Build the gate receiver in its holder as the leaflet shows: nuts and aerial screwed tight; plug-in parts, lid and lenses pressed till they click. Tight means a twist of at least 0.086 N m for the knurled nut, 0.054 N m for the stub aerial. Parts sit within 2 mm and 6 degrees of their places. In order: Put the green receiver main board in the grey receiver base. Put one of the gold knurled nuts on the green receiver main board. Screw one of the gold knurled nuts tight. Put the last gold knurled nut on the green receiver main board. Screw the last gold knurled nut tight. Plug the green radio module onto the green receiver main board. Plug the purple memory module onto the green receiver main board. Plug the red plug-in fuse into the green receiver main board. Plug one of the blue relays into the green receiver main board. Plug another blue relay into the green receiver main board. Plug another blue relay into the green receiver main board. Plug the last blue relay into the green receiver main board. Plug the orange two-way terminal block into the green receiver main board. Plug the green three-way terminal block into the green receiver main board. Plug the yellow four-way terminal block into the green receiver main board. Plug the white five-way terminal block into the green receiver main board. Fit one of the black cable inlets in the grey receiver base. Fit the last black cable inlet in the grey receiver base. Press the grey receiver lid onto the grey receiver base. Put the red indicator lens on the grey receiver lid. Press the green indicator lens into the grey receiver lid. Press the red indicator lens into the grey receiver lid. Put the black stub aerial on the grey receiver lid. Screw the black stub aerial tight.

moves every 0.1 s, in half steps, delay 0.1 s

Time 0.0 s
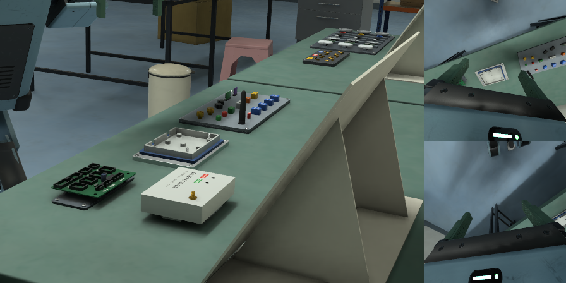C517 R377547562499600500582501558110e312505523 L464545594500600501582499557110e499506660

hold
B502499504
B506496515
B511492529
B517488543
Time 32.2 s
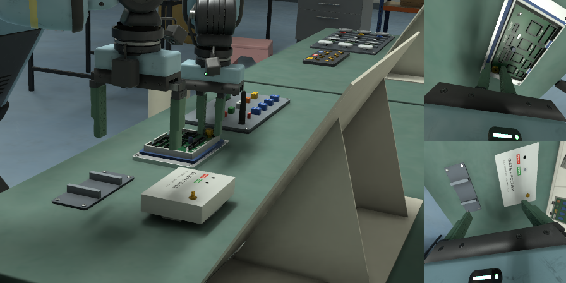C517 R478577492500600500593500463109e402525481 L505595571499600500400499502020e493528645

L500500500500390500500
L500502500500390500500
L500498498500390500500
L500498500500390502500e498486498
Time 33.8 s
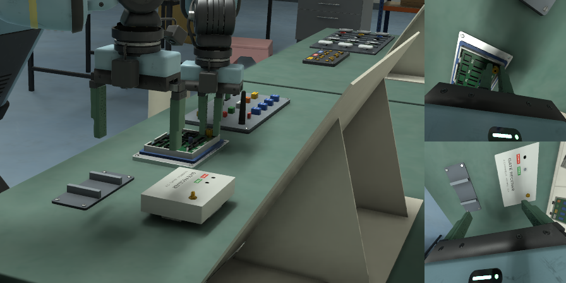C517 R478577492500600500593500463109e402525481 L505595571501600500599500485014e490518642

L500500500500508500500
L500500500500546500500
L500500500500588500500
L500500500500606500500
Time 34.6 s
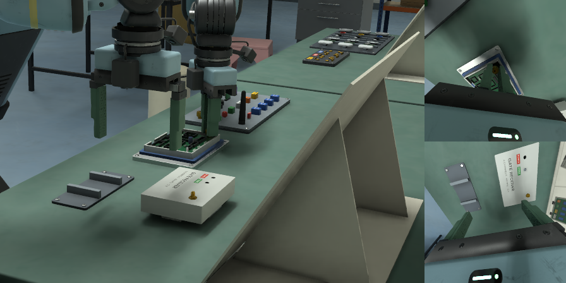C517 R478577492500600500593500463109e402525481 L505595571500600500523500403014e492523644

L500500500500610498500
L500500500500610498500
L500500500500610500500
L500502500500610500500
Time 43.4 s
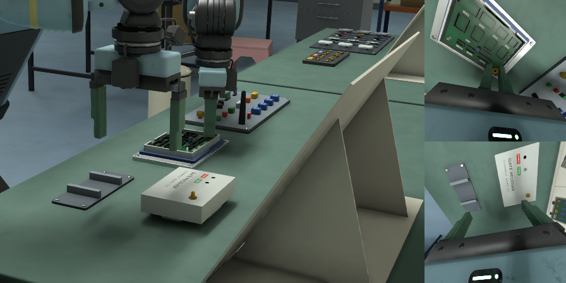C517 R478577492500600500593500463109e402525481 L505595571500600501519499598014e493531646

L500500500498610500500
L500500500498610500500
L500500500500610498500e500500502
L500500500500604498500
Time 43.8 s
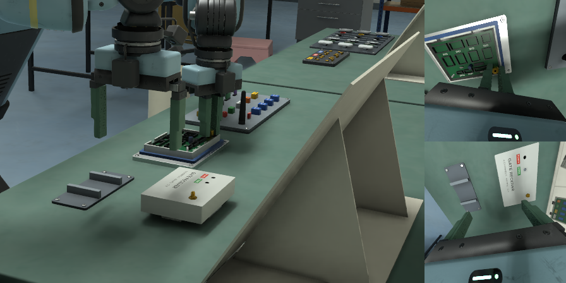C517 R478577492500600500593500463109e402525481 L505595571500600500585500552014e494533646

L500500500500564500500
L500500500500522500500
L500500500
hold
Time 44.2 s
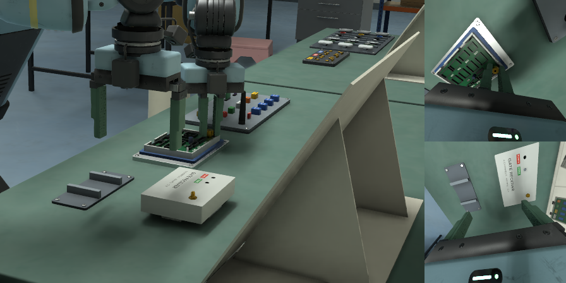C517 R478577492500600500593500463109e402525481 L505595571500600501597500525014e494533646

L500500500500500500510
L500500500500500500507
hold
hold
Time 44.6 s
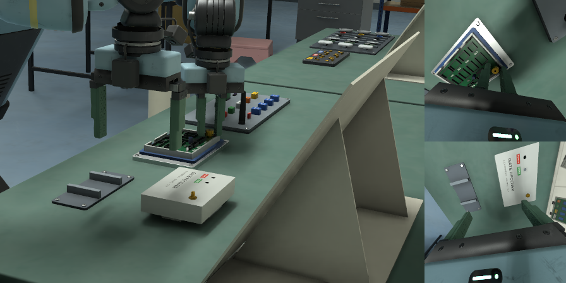C517 R478577492500600500593500463109e402525481 L505595571500600501597500525021e494533646

L500500500498492500500
L500500500500454500500
L500500500500412500500
L500500500500394500500e500494496
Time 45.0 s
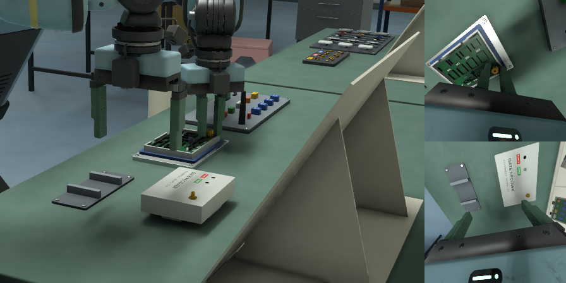C517 R478577492500600500593500463109e402525481 L505595571500600500582499557021e494533646

L500500500500390502500
L500500500500390502500
L500500500500390502500e498490502
L500500500500390500500
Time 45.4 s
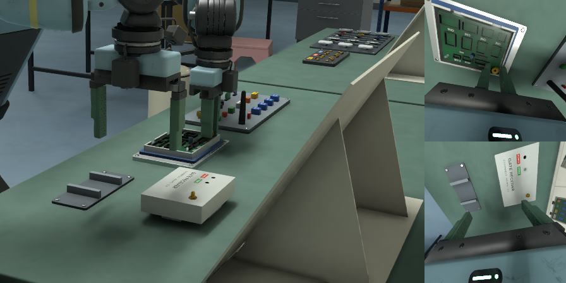C517 R478577492500600500593500463109e402525481 L505595571499600501513499599021e493531646

L500500500500390500500
L500502500500390500500
L500500500500390500500
L500498500498390500500e500486500
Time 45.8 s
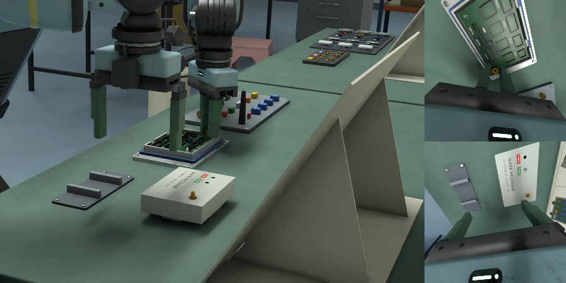C517 R478577492500600500593500463109e402525481 L505595571500600501435499576021e493530646

L500498500498390500500
L500500500500390502500
L500500500500390502500
L500500500500390502500
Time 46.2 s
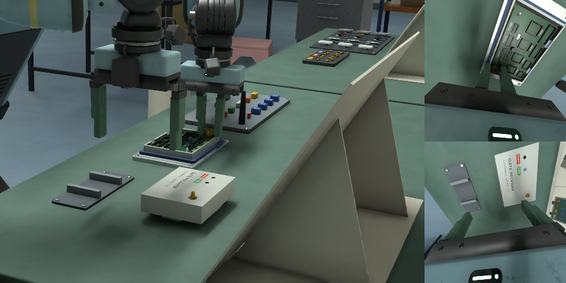C517 R478577492500600500593500463109e402525481 L505595571500600500400500503021e493528645

L500500500500390500500
L500500500500390500500e498484496
L500500500500390500500
L500500500500390502500
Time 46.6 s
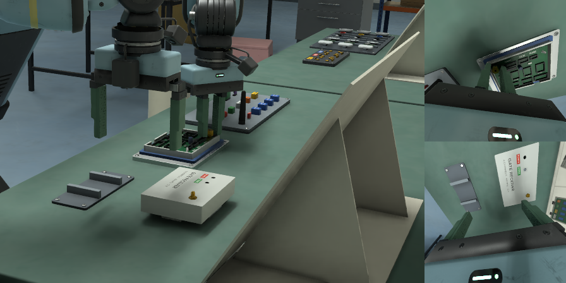C517 R478577492500600500593500463109e402525481 L505595571500600500431500428021e493526645

L500502500500390502500
L500500500500390500500
L500498500500390500500e496484497
L500498500500390500500
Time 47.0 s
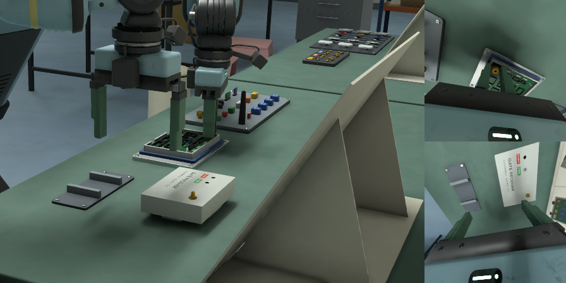C517 R478577492500600500593500463109e402525481 L505595571500600500508500400021e492524645

L500500498500390500500
L500504500500390502500
L500500500498390502500e495482495
L500498500500390500500
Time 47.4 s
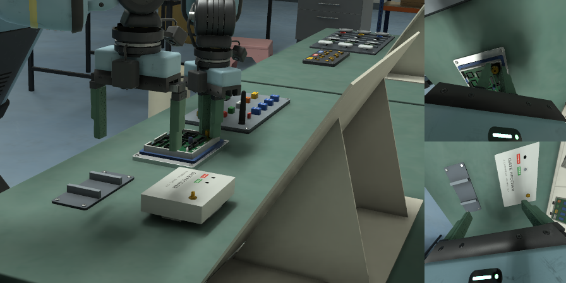C517 R478577492500600500593500463109e402525481 L505595571500600500579500439020e491521644

L498498500500398500479
L500500500500436500500
hold
hold
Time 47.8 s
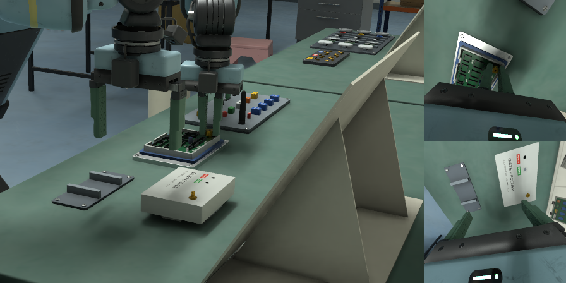C517 R478577492500600500593500463109e402525481 L505595571501600500599499484013e491518643

L500502500500508500500
L500502500500548500500
L500502500500590500500
L500502500500608500500
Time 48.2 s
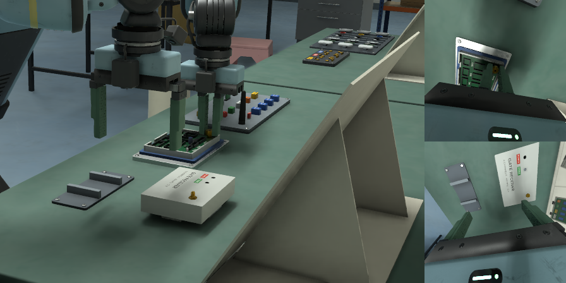C517 R478577492500600500593500463109e402525481 L505595571501600500587499451013e491520643

L500502500500612500500
L500502500500612500500
L500502500500612498500
L500502500500612498500
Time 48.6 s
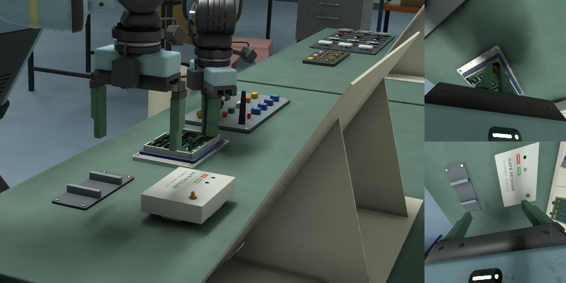C517 R478577492500600500593500463109e402525481 L505595571500600500522500402013e492524645

L500502502500612498500e504506500
L500502502500612498500
L500502500500610498500
L500502500500610500500
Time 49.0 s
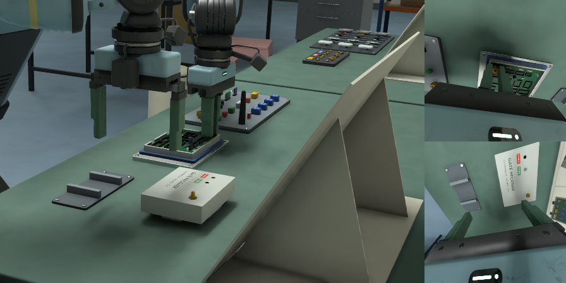C517 R478577492500600500593500463109e402525481 L505595571500600500441500419013e493526645

L500502500500612500500
L500502502500612498500
L500502502500610498500
L500502502500610498500e500502502
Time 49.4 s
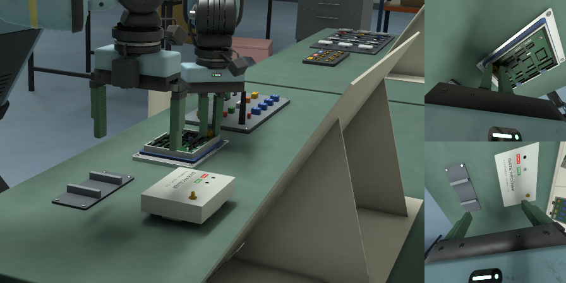C517 R478577492500600500593500463109e402525481 L505595571500600499400500490013e493528646

L500502502500612500500
L500502502502612498500
L500502502500610498500
L500502502500610500500
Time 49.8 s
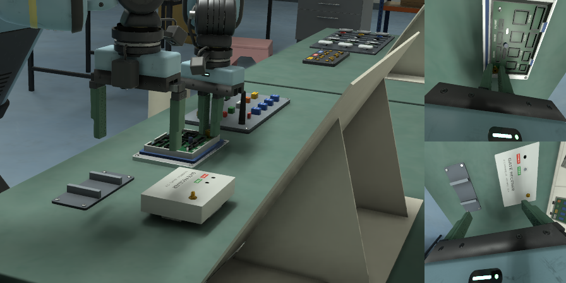C517 R478577492500600500593500463109e402525481 L505595571500600500427500568013e493530646

L502502502500612498500
L502502502500612498500
L502502502500612498500
L500502500500612498500
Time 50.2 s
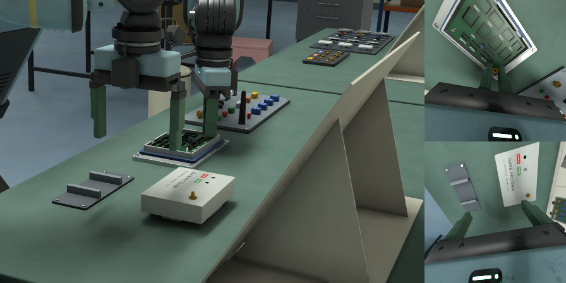C517 R478577492500600500593500463109e402525481 L505595571500600500502500600014e494532646

L500502500502612500500e500502496
L500502502502612500500
L500502502500604498500
L500502500500566498500
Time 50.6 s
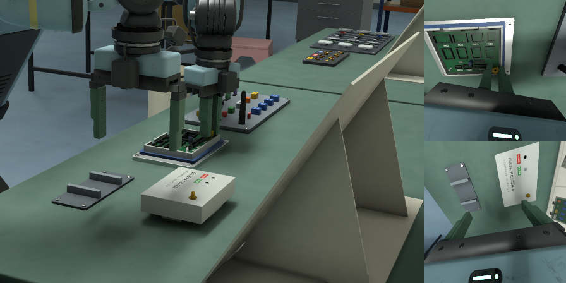C517 R478577492500600500593500463109e402525481 L505595571500600500574500567014e494533646

L500502500500524500500
hold
hold
L500502500500500500510
L500502500500500500507
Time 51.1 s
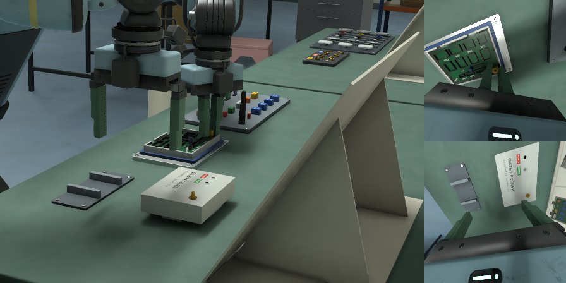C517 R478577492500600500593500463109e402525481 L505595571500600500581500559014e494533646

L500500500
hold
hold
hold
L500490500
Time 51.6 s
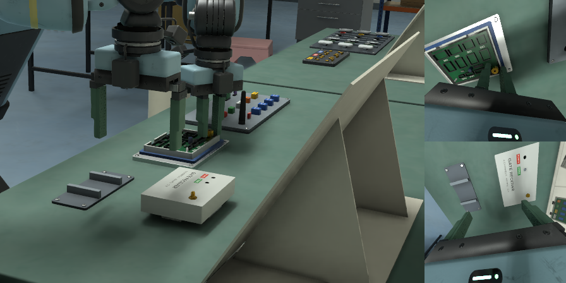C517 R478577492500600500593500463109e402525481 L505595571500600500581500559021e494533646

L500478500
L500468502
L499464506500496500503
L499472508500486500500
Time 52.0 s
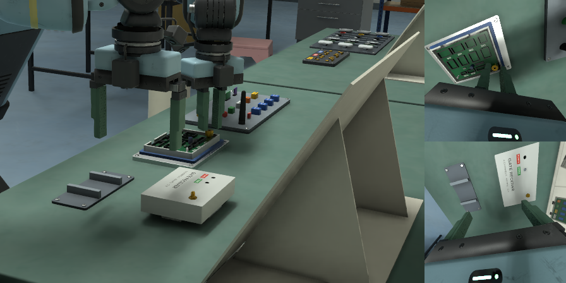C517 R478577492500600500593500463109e402525481 L505590571500600500581500559021e494530647

L499486508500474500500
L500492512500462502500e501488510
L500490514500452502500e501486512
L498488518500442500500e502484516
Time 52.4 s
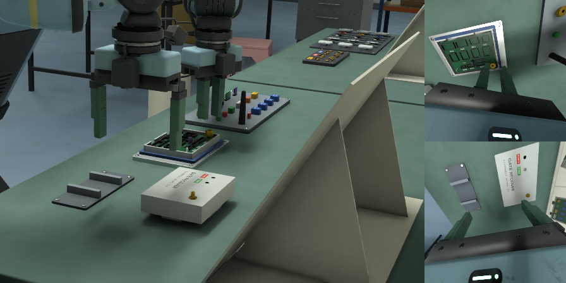C517 R478577492500600500593500463109e402525481 L505586574500600500565500576024e494527650

L497492523500434500500
L497490525500430500500
L495494525500428502500
L497494525500428502500
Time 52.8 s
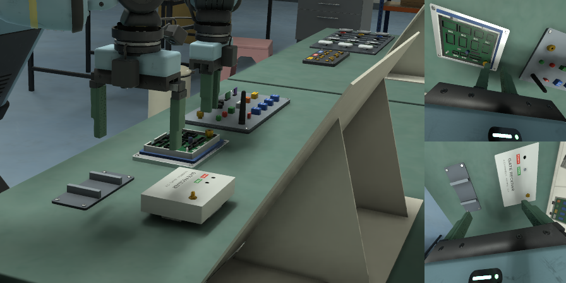C517 R478577492500600500593500463109e402525481 L504584579500600500520500598024e495525655

L497494527500428502500
L497494527500428500500e501488524
L495496527500428500500e499482524
L495498527500428500500
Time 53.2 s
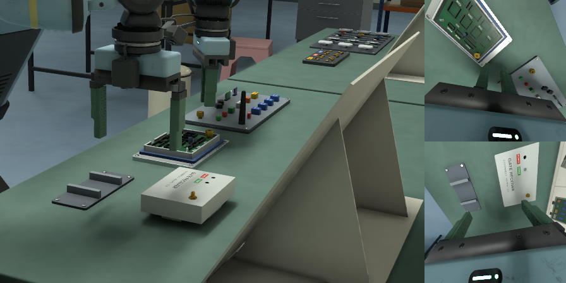C517 R478577492500600500593500463109e402525481 L503583584500600500466500594024e495522661

L495500527500428502500
L497496527500428502500
L498500529500428502500
L497500527500428500500
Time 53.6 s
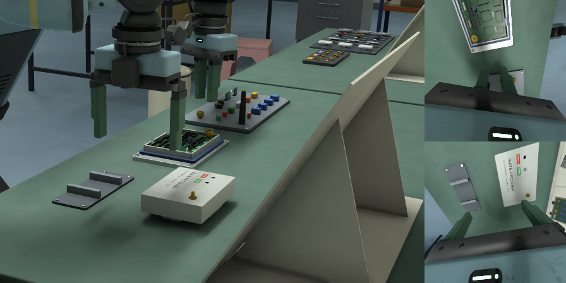C517 R478577492500600500593500463109e402525481 L502583590499600500421500562024e495521667

L497500527500428500500e497488525
L496500529500430500500e496484529
L496502529500428500500
L497504527500428502500
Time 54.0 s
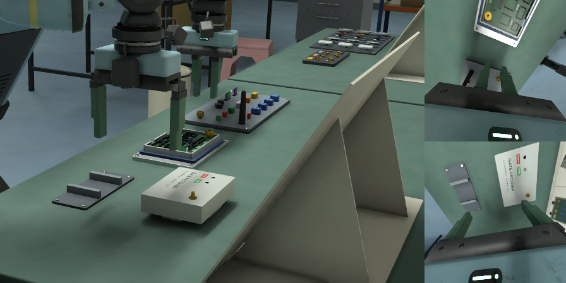C517 R478577492500600500593500463109e402525481 L501583597500600500401500512024e494519673

L497504527500428502500
L497504527500428500500
L496506529500428500500e495492523
L496508529500430502500e493488525
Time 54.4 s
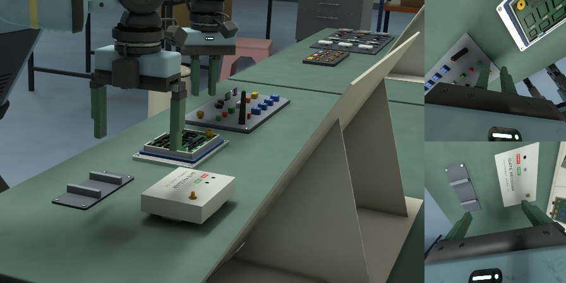C517 R478577492500600500593500463109e402525481 L500584602500600499409500458024e493518679

L497508527500430502500
L497508525500436500500
L499508520500444500500
L498510518500454500500
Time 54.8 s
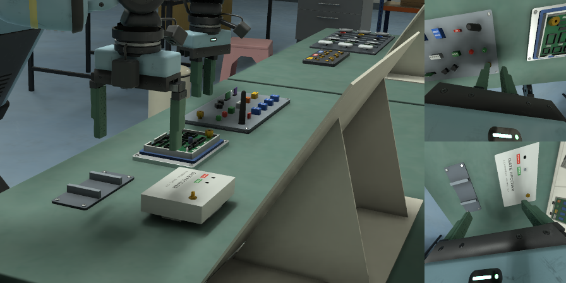C517 R478577492500600500593500463109e402525481 L500586608500600499441499419024e492517684

L498510514500462500500
L498516514500476500500
L498524514500490500500
L499526510500496500500
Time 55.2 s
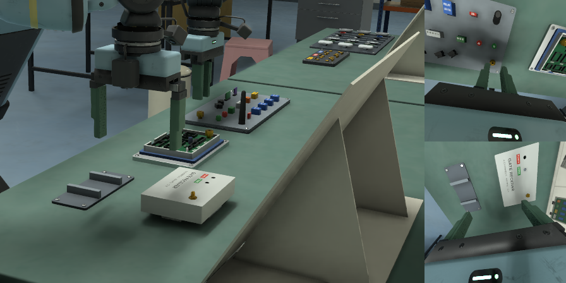C517 R478577492500600500593500463109e402525481 L499589612500600499462499408024e492519687

L499524504
L500516500
L500510498
hold
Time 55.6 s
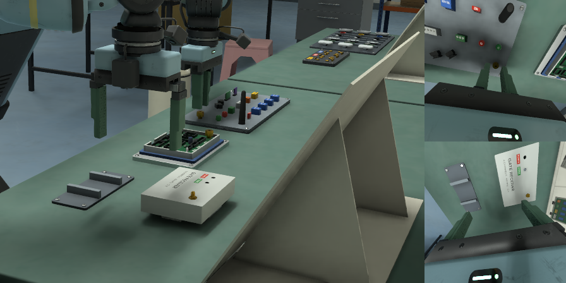C517 R478577492500600500593500463109e402525481 L499593612500600499463500407024e492521687

L500502500
L500502500
hold
hold
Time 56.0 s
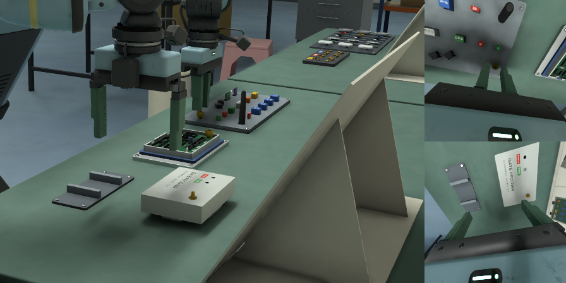C517 R478577492500600500593500463109e402525481 L499594612500600499463500407024e492521687

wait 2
L500504500
L502506500502500502500
L502508500
L502508500
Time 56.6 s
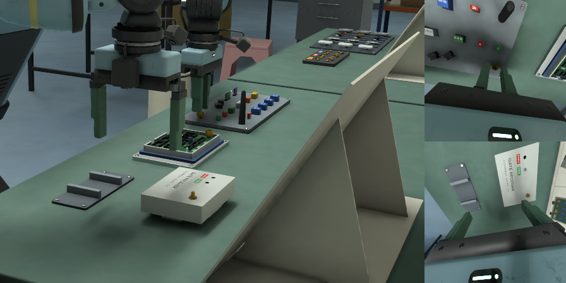C517 R478577492500600500593500463109e402525481 L499595612500600500463500407024e492521686

L500508500
L500510500e500494498
L500510500e500494498
Le500502502
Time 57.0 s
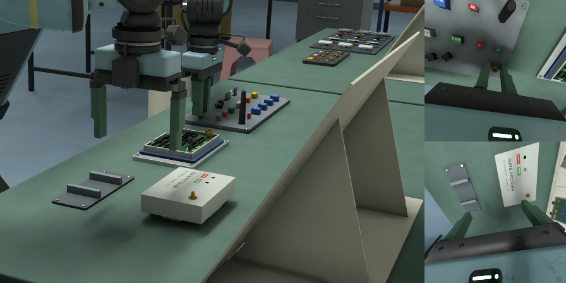C517 R478577492500600500593500463109e402525481 L499597612500600500463500407024e493521685

L500504500
hold
hold
L500500500500500500476
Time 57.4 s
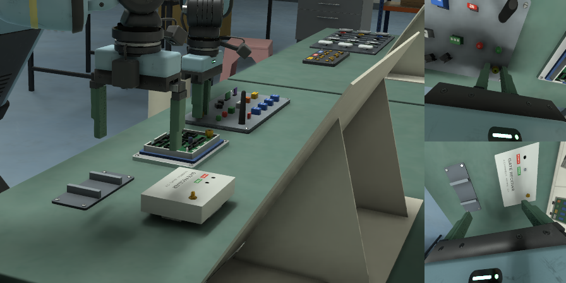C517 R478577492500600500593500463109e402525481 L499598612500600500463500407024e493522685

hold
hold
hold
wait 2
L500490500
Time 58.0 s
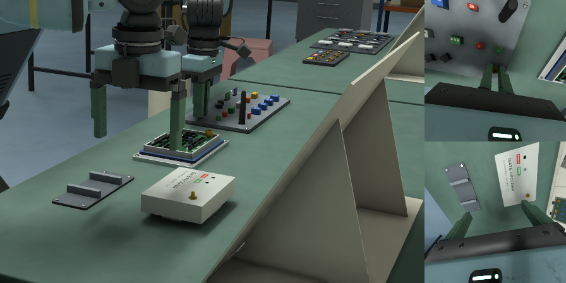C517 R478577492500600500593500463109e402525481 L499598612500600500463500407014e493522685

L500480500
L499470494
L498464486
L498460468
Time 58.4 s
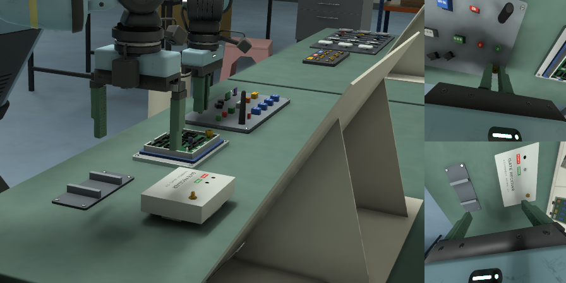C517 R478577492500600500593500463109e402525481 L499593611500600500463500407014e492519685

L498458448
L495462426e505478429
L493466408e503478413
L493474394e499484397
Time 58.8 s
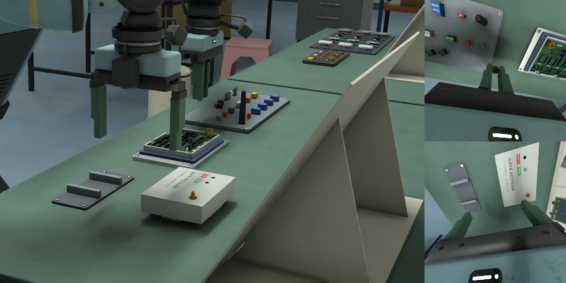C517 R478577492500600500593500463109e402525481 L499584598499600501463500407014e493515670

L492480386
L491488382
L491496382
L492502390
